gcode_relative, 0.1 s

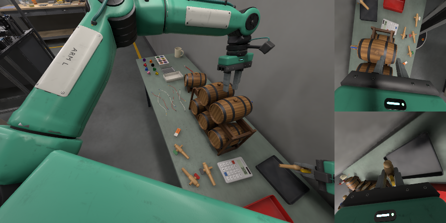R 429 -516 105, 48 28 -83, -83 -17 -54, 22. L 562 -128 378, -28 -18 -94, -57 82 1, 34. Base. Camera 126 15 681, 62 17 -76, 26 -96 0

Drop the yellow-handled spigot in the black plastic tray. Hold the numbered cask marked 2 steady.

T1 G91 G1 X0.0 Y0.0 Z0.0 A0.0 B0.0 C0.0 S0.0
M100 (base) -2.3 -2.0 0.2
